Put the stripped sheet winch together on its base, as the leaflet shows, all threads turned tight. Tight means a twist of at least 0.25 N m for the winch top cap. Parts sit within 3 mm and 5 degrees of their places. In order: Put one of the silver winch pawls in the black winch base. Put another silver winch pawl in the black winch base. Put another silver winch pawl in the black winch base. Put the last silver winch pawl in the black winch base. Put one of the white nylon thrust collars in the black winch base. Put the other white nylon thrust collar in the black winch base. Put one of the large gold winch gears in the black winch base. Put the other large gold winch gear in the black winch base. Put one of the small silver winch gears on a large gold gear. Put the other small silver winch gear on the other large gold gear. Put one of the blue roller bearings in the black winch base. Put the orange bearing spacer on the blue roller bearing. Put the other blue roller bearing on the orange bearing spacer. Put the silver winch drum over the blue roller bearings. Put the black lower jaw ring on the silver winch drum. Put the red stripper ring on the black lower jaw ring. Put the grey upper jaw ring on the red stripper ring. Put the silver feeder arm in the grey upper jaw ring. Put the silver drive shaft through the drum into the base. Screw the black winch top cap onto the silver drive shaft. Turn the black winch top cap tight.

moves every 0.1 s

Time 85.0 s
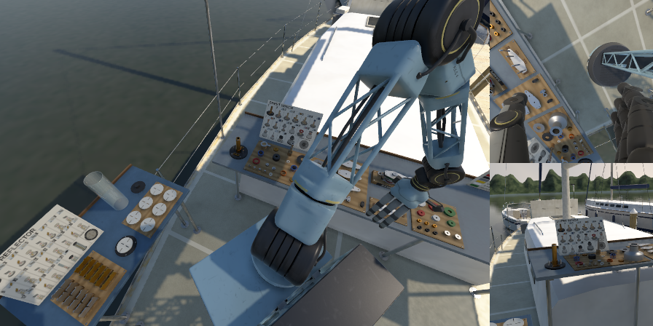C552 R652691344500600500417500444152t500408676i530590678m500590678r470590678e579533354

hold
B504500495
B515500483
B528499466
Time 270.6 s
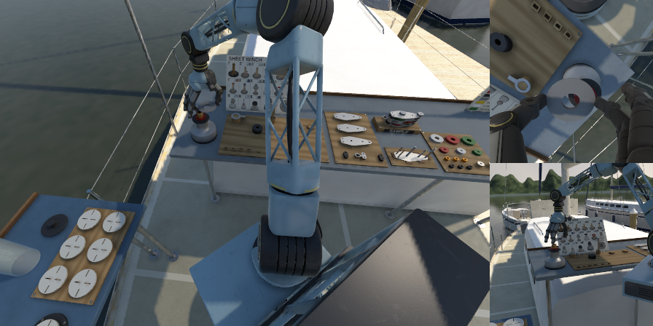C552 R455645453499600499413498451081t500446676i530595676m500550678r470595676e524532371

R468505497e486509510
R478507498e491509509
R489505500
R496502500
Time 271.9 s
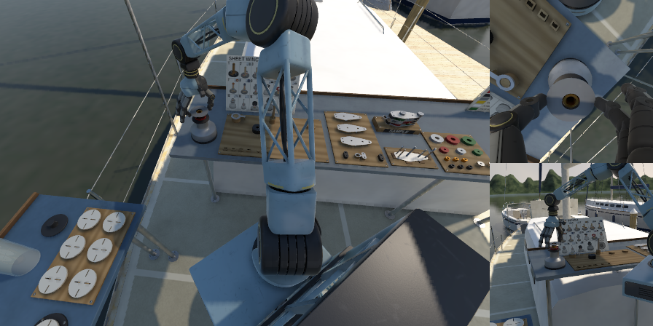C552 R445652452498600499413498451081t500446676i530595676m500550678r470595676e519536375

R500509500
R500508500
R500506499
R500506499
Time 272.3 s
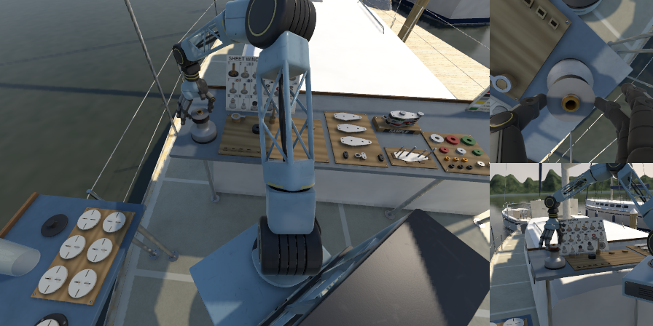C552 R445655452498600499413498451081t500446676i530595676m500550678r470595676e519537377

R500506500
hold
hold
hold
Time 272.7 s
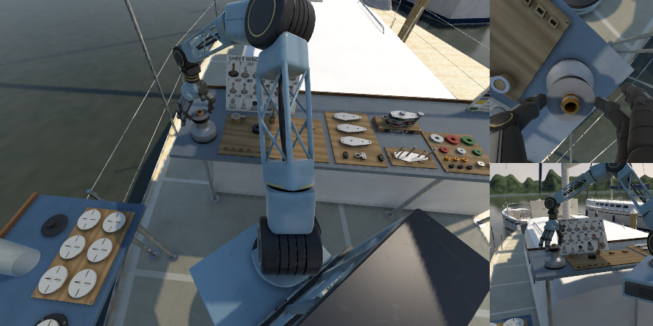C552 R444656452498600499413498451081t500446676i530595676m500550678r470595676e518538377

Rt500504500m500493499
Rt500501500m500499500
R501499499t500499500m500501500
R501496500
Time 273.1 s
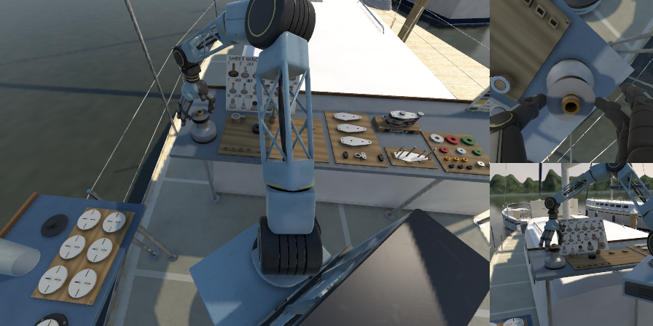C552 R445656452498600499413498451084t500444676i530595676m500552678r470595676e519538377

R500488500t500499500m500501500
R500480500t500499500
R505476502500501500500t500497501m500503500
R511477506500503500500t500494501i500507497m500504500r500507497
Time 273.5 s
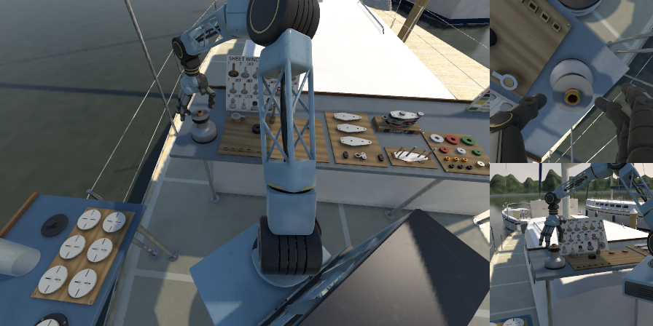C552 R446648452498600499412498452088t500442676i530595676m500554678r470596676e520535375

R523482514500506500500t500490501i500518490m500507500r500517491
R535488521500510500500t500490500i500520488m500509500r500521487
R546497528499514500500t500492499i500516489r500516488
R552506532499517500500i500513491r500510492
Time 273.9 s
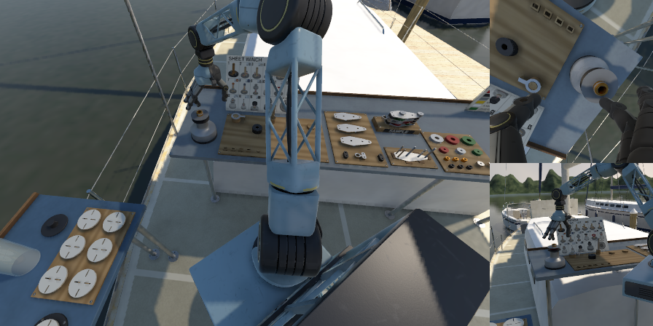C552 R459643461498600499406498465106t500433677i530615665m500562678r470614666e525534374

R554517532500519500500i500509493r500508493e520511511
R552524530501519500500t500501500r500508493
R546532527500518500500t500502500r500509492
R539538523500517500500t500502500i500501499r500507494
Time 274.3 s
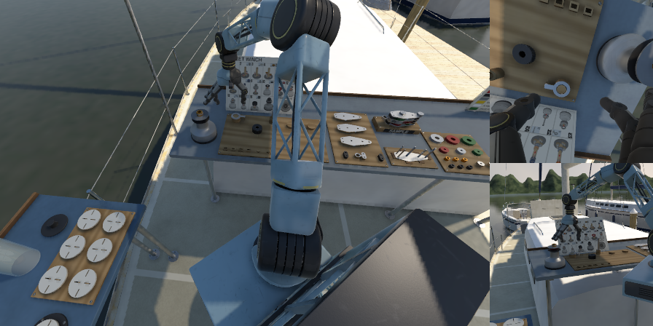C552 R483656475498600499400498496108t500432676i530624658m500563678r470621660e532540379

R528540517501514500500t500502500i500501499
R519538511501510500500t500502500r500503497
R510532505501506500500t500502500
R504526502501504500500
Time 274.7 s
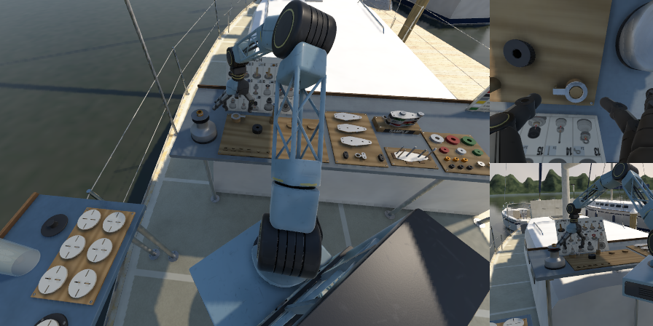C552 R491670479497600500400497509106t500433676i530624657m500563678r470623659e535547385

R501514500r500503497
hold
hold
hold
R499507501t500503500m500497500r500503497
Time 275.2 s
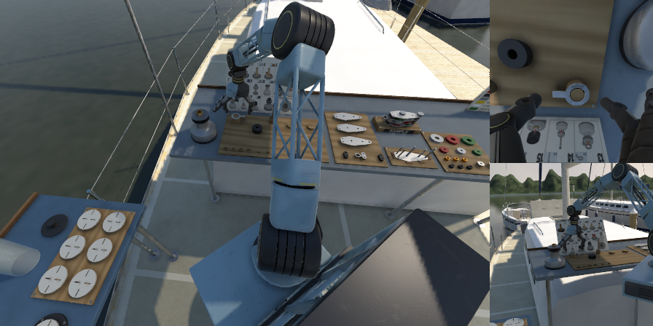C552 R491673479497600501401497510106t500434676i530624657m500563678r470622659e534548386

R499514501t500505500m500496500
R499516501m500496500
R500513500m500495500r500503497
R500509500t500502500m500496500
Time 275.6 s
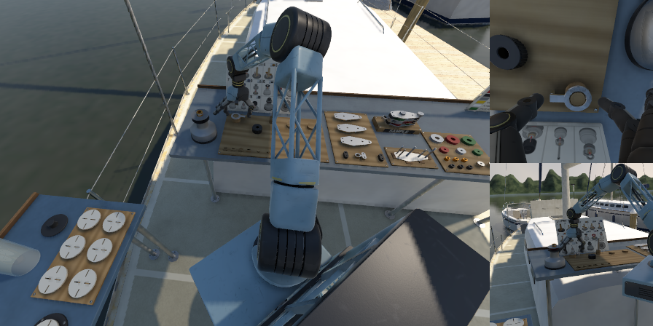C552 R491679480497600501401497510097t500438676i530624657m500559678r470621660e534551388

R500507500t500502500m500497500
Rt500503500
Rt500499500m500499500
Rt500503500i500498502m500494500r500502498
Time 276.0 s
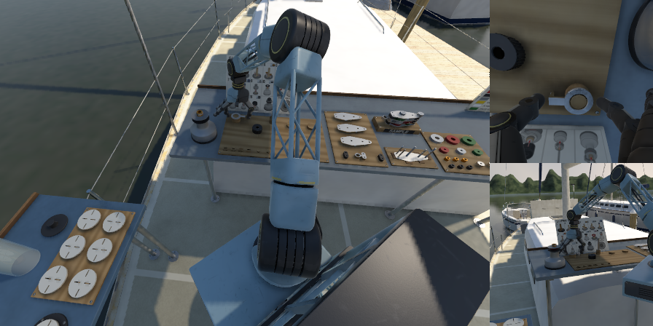C552 R491681480497600501401497510093t500440676i530624657m500556678r470621660e534552389

Rt500501500i500501500m500499500r500504497
Rt500504500m500499500
Rt500504500m500497500
Rt500504500m500495500
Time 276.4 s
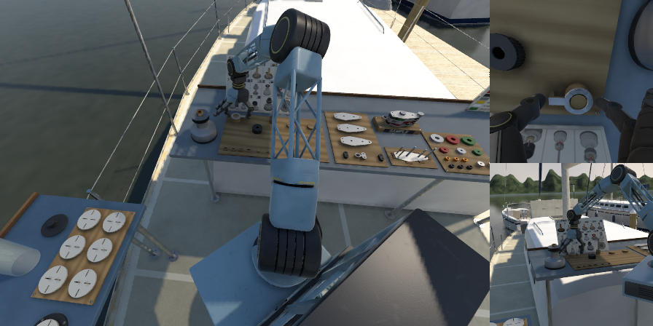C552 R491681480497600501401497510087t500442676i530624657m500553678r470624658e534552389

Rt500503500
Rt500505500m500495500
Rm500495498
Rt500505500m500495496
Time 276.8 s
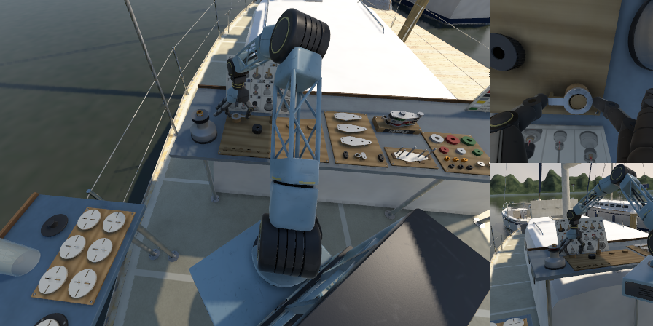C552 R491681480497600501401497510078t500446676i530624658m500548678r470625657e534552389

Rt500502500m500498500
R500500500t500505500i500498501m500494501r500496503
Rt500508500i500494505m500488501r500493506
Rt500508499i500491507m500487499r500492506
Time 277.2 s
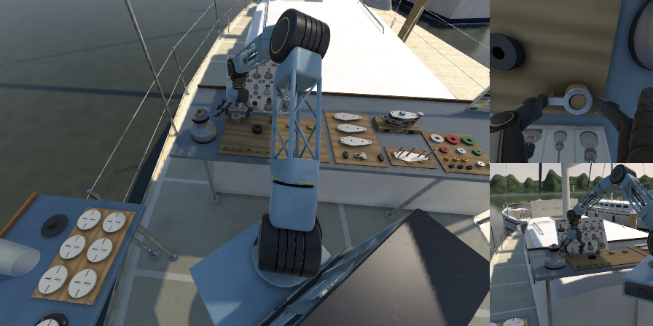C552 R491681480497600501401497510077t500447676i530619662m500547678r470621660e534552389

R500498500t500509499i500493506m500486499r500492506
R500494500i500495503r500492506
R499487500i500498502r500492505
R499480499i500496502r500492505
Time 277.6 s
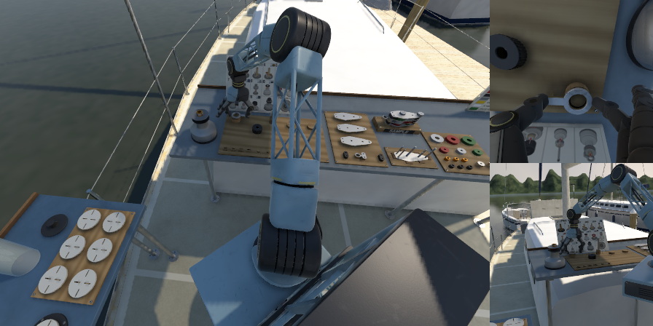C552 R491679480497600501401497510076t500448676i530609669m500547678r470611667e534551388

R497470498i500493504r500492505
R494461496r500492505e501484487
R487455491i500493504r500492505e498481485
R480455486i500494503r500492504
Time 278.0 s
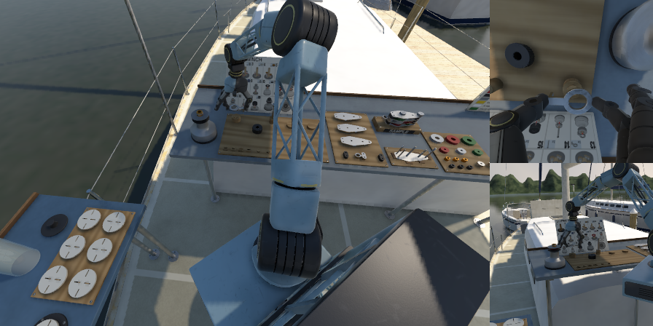C552 R488663478497600501401497510076t500448676i530602673m500547678r470601673e533543382

R470459481499499500500
R463465476
R458473473i500497501r500498501
R456479470500499500500
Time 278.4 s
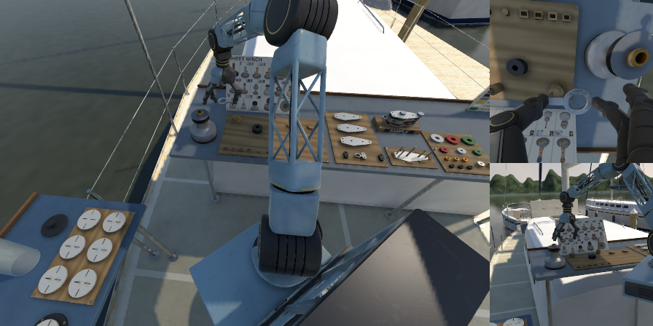C552 R473648468497600501400497510076t500448676i530598675m500547678r470596676e527534374

R456487471i500497501
R458494473
R464499477
R470504480
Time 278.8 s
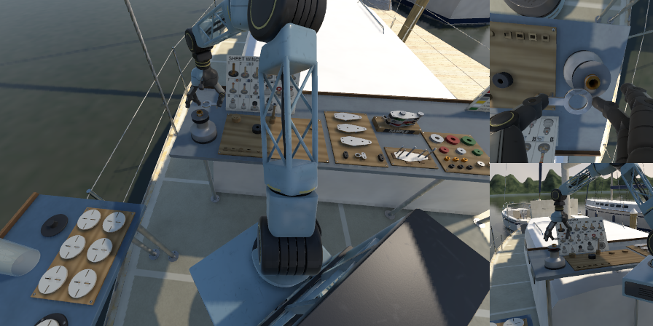C552 R455644456497600501400497509076t500448676i530595676m500547678r470595676e519530369

R478508485e493501501
R485511490
R494507496
R498502499
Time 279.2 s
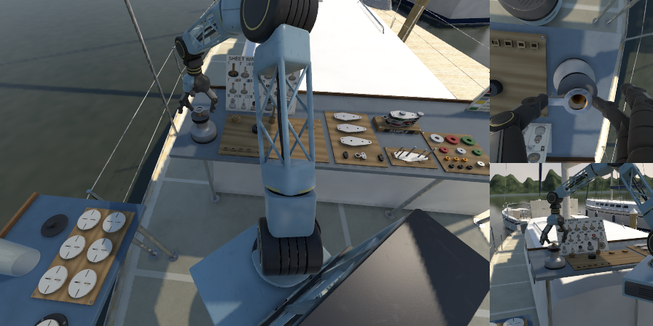C552 R448648452497600501400497509076t500448676i530595676m500547678r470595676e516531369

hold
hold
R499504499500499500500
R499508498
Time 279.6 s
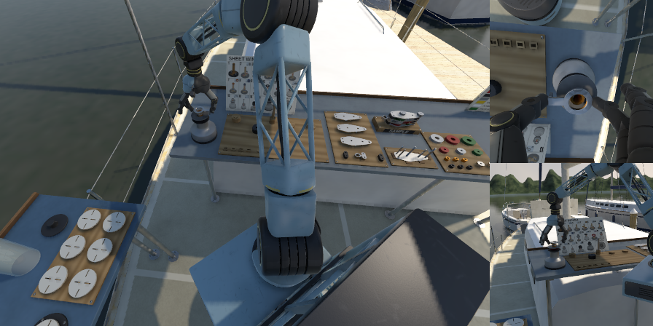C552 R448649451497600501400497508076t500448676i530595676m500547678r470595676e516531370

R499509499
R500507500
R500505499
R500504499
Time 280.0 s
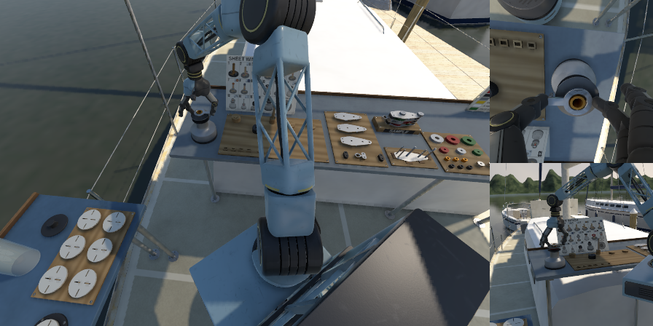C552 R448653451497600501400497508076t500448676i530595676m500547678r470595676e516532371

R500503500
hold
R500501500
hold
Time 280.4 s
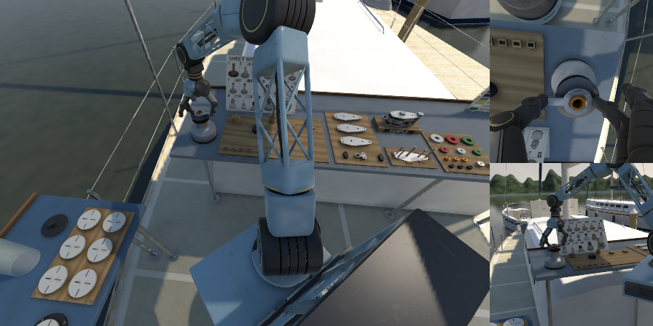C552 R448653451497600501400497508076t500448676i530595676m500547678r470595676e516532371

hold
Rt500504500m500493499
R500500500t500501500m500500501
R500499500t500499500m500501500
R500498500
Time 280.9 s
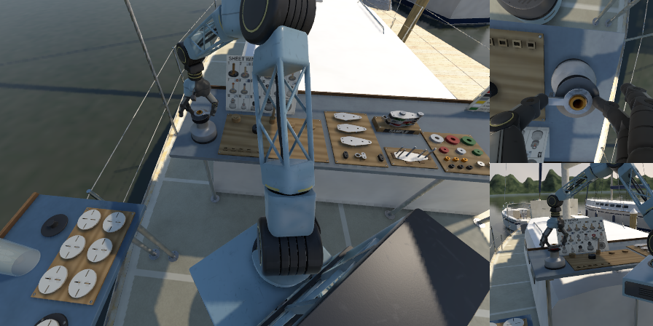C552 R448653451497600501400497508079t500446676i530595676m500549679r470595676e516532371

R500494500t500499500m500501500
R500488499t500496501i500504498m500502500r500504498
R500482499t500489501i500515492m500507500r500516492
R500480500t500487500i500517491m500510499r500517491
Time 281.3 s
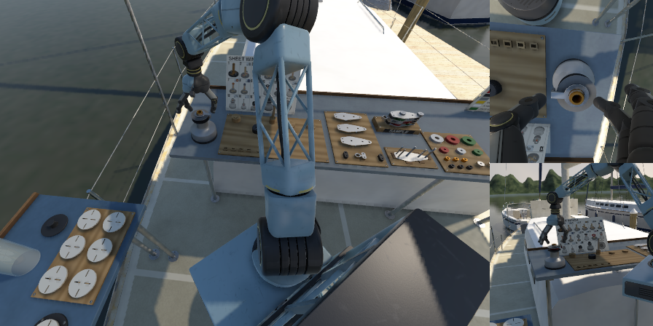C552 R448648451497600501400497508085t500443677i530600674m500551679r470601674e516530369

R500487501t500489499i500516490m500510499r500515490
R500495501i500515489m500507500r500508494
Ri500512491r500508494
Ri500508493
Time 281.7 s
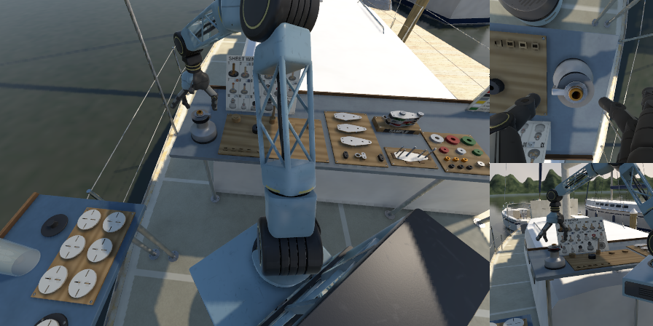C552 R447645451497600501400497508106t500432676i530621660m500561678r470614666e516530368

R501500500t500506500i500504496m500498500r500511491
R506497501t500509500i500502498m500494500
R513494503t500511500m500491500
R522494505500499500500t500511500m500489500
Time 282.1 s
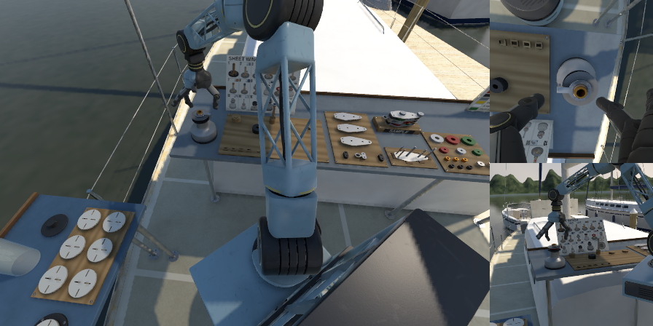C552 R451643452497600501400497508090t500441676i530625657m500554678r470623659e517529367

R528497507500498500500m500489497
R535499509500498500500t500506500m500489492
R540500510500497500500t500506500m500489488
R544501511500497500500t500508496m500490485
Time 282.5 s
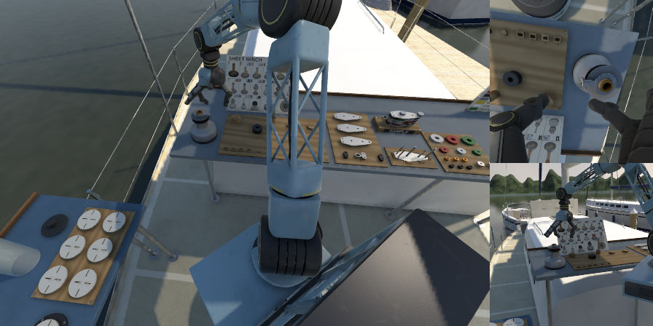C552 R465643456497600501400497504070t500447676i530625657m500540670r470623658e525527366

R545502512500497500500t500510491m500490490
R546502512500497500500t500511487m500491495e525502501
R546503512500496500500t500510486m500496499
R546504512500496500500t500510490m500496500
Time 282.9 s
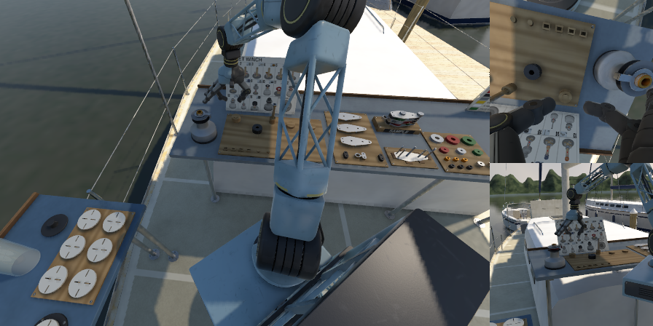C552 R485644461496600501400496499045t500462663i530625657m500530660r470623658e535528366

R545504511500496499500t500507495m500496500
R545504511500496499500t500506498
R546505512500496500500t500505500
R545506512500496500500t500494504m500498499r500501499
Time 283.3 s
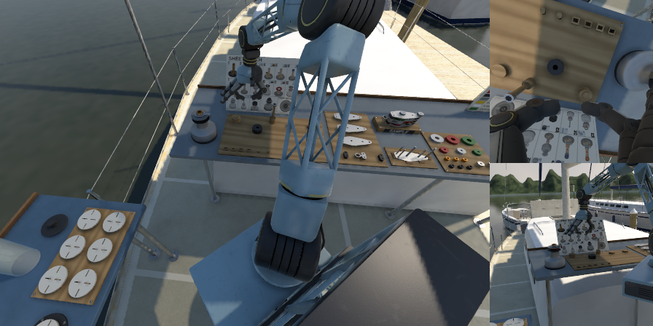C552 R504646466496600500400496492033t500470657i530625657m500526660r470623658e544530367

R545506511500496500500t500502501m500499500r500502498
R543506511500497499500
R542507511500497499500
R538508510
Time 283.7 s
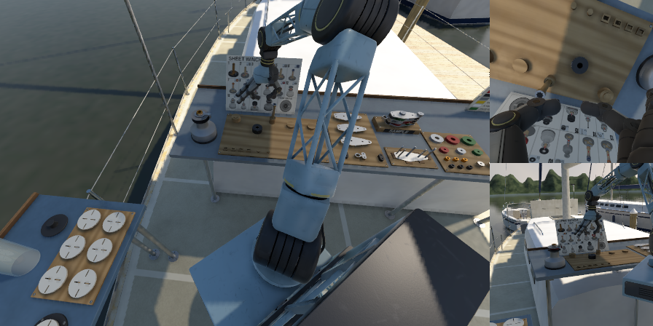C552 R525649471497600500401497486031t500471658i530625657m500525660r470623659e552533368

R534508508500498500500
R529508507e517509504
R524508506500499500500
R518509504
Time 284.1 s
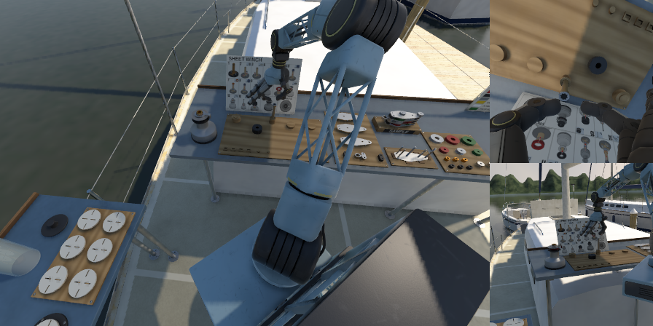C552 R536652474496600499401496485030t500471658i530625657m500525660r470623659e559537370

R511509503m500501500
R506505502
hold
hold
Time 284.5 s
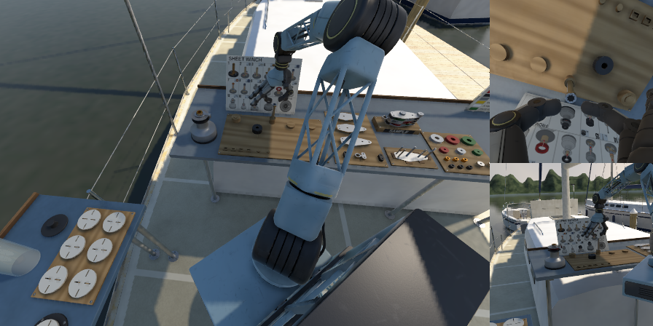C552 R540655475496600499401496485031t500472658i530625657m500526660r470623659e561539371

hold
R499506499500499500500
R499512498
R500516498
R500515499
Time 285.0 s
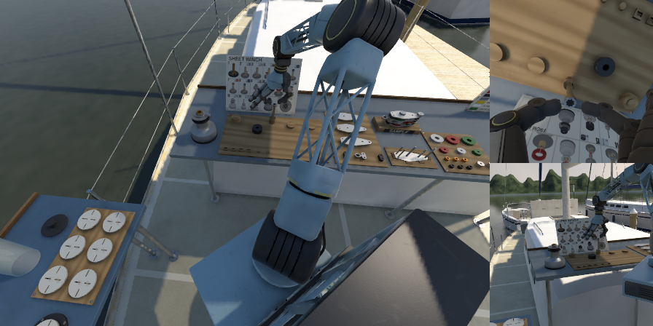C552 R539659474496600499401496484031t500472658i530625657m500526660r470623659e561540372

R500511500
R500507501
R500503500
hold
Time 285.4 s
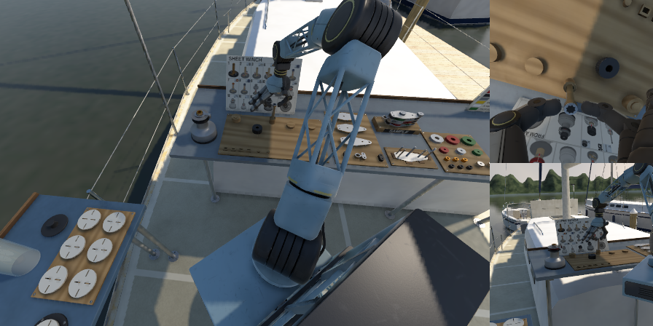C552 R540663474496600499401496484031t500472658i530625657m500526660r470623659e561541373

hold
Rt500502500m500498500r500502498
Rt500505500m500495500
Rm500495500
Rt500504500m500495500
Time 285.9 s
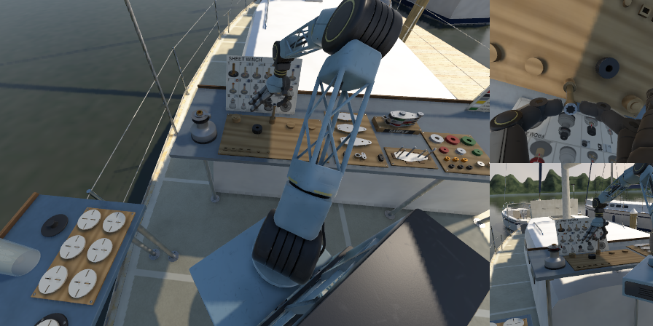C552 R540663474496600499401496484023t500475658i530625657m500522660r470622659e561541373

Rt500503500m500495500
Rt500503500m500495500
Rt500500499i500499501m500496498r500502498
Rt500505496i500494505m500489493r500499501
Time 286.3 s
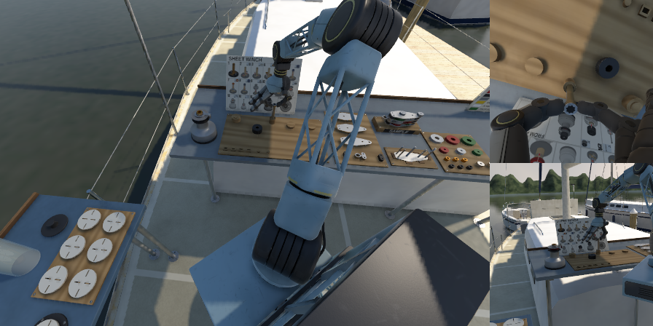C552 R540663474496600499401496484019t500477659i530625657m500519661r470622659e561541373

Rt500510493i500493506m500482488r500496504
Rt500512493i500492506m500481488r500492506
Rt500513494i500492506m500480490r500491507
R500497500i500492506r500492506
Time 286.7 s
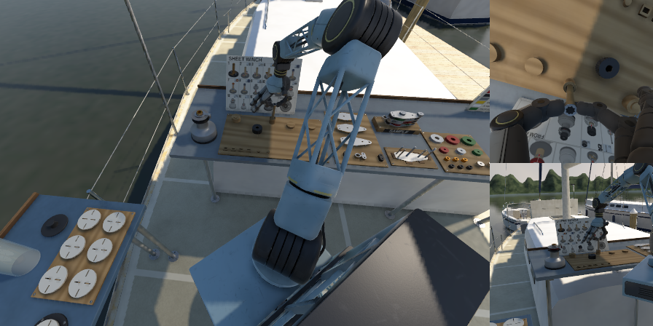C552 R540663474496600499401496484015t500478657i530614665m500517659r470613666e561541373

R500494500i500492505r500492505
R500486500i500492505m500480489r500495503
R500478500i500492505r500495503
R499471499i500492505r500494503
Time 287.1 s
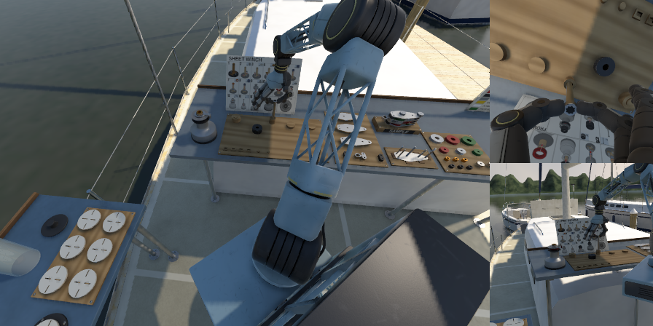C552 R540658474496600500401496484015t500478657i530606671m500517660r470607671e561539371

R497469499i500492504
R488470497i500493504r500495502
R476472494i500494503r500495502
R461474490r500495502
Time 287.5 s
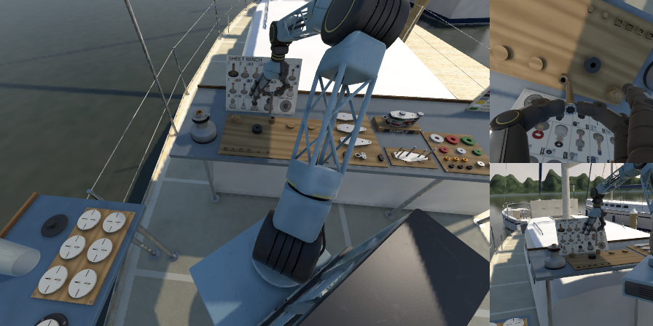C552 R532644472496600500401496484015t500478657i530596676m500517660r470598675e557534367

R450474488
R444476487e478488492
R442478486
R442480486
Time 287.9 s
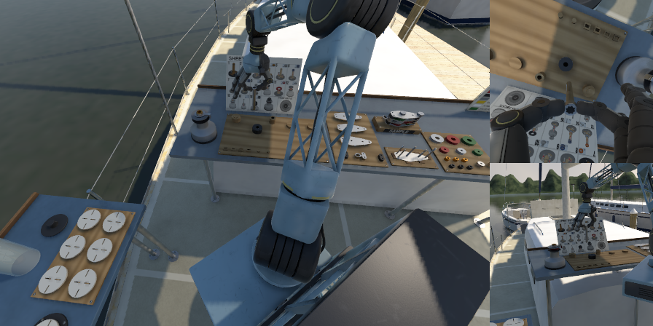C552 R508634467497600500401497484015t500478657i530595676m500517659r470596675e547528363

R439482485
R439484485
R440485485
R440486485
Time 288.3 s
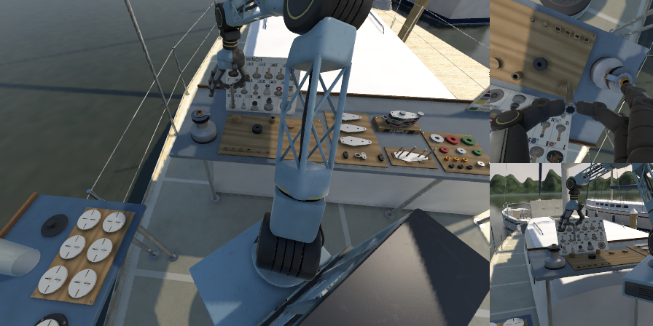C552 R485628461497600500401497484015t500478657i530595676m500517660r470596675e536525362

R439487486e477500502
R441489486e478502504
R445492487
R451495488
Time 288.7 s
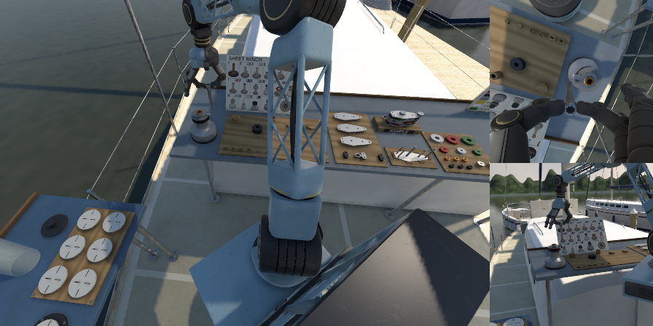C552 R457623454497600499401497484015t500478657i530595676m500517660r470596675e525525363

R459497490
R472500493
R482503495500500501500
R490503497
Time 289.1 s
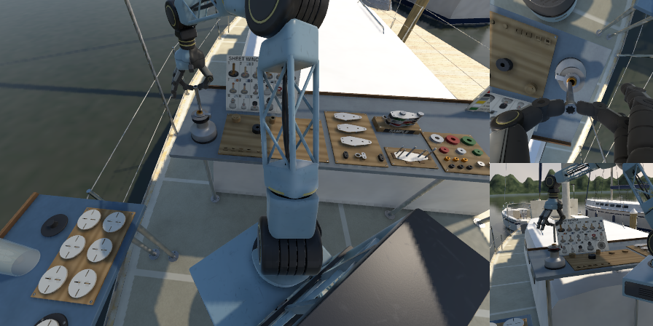C552 R446623452497600499401497484015t500478657i530595676m500517659r470596675e519526365

R494502498
R497500499
hold
hold
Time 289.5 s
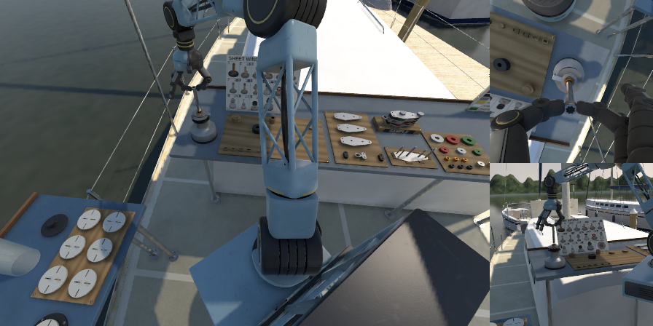C552 R444624451496600499401496484015t500478657i530595676m500517660r470596675e518527365

R500501501
R499503501
R500504501
R500504500
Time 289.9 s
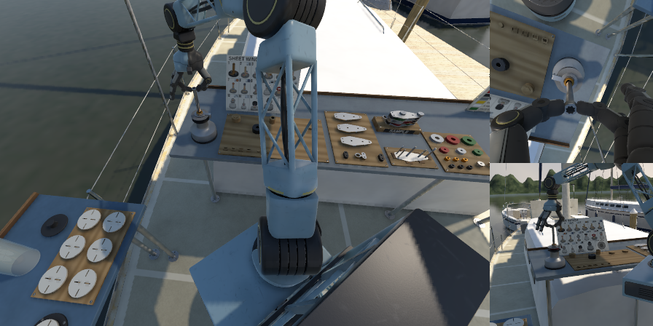C552 R444625452496600499401496484015t500478657i530595676m500517660r470596675e518527365

R500505500
R500505500
R500503499
hold
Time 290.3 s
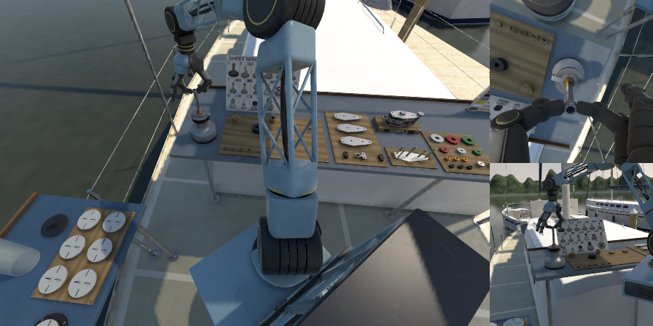C552 R444627452496600499401496484015t500478657i530595676m500517660r470596675e518528366

hold
hold
R501505500
R502513500
R501523500
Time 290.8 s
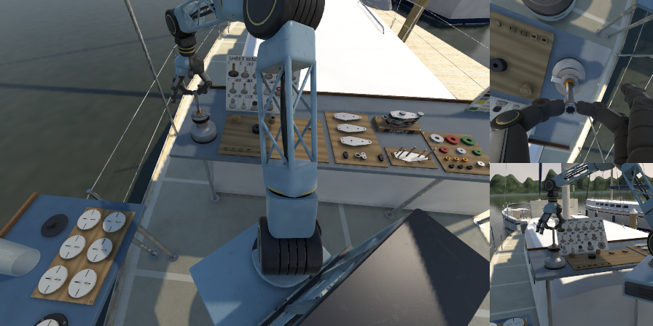C552 R444630452496600499401496484015t500478657i530595676m500517659r470596675e518528367

R500530500
R500535500
R500536500
R500531499e501510511
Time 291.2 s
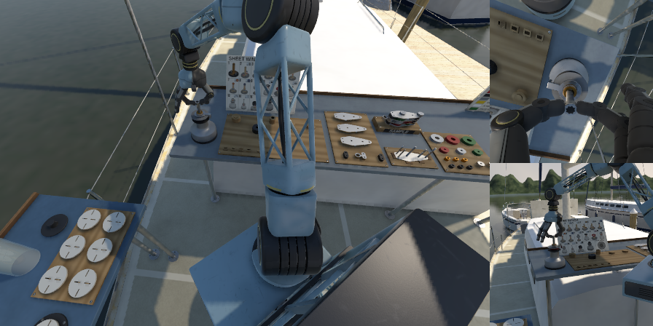C552 R444645452496600499401496484015t500478657i530595676m500517659r470596675e517532371

R500524499
R500516500
R500509500
R500505500
